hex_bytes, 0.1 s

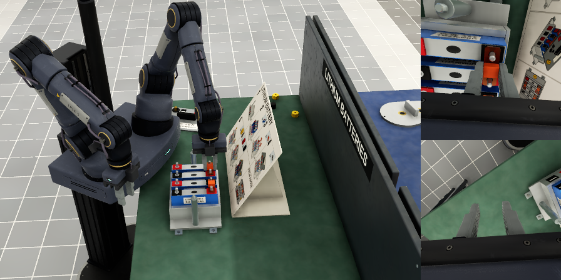R -268 976 1054, 0 100 0, 44 0 90, 33. L -35 1100 1329, -1 100 0, 100 1 5, 22. Base. Camera 2071, -2 60 80, 100 3 0

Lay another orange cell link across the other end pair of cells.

800800800800800800B24800800800800800800B43800800800
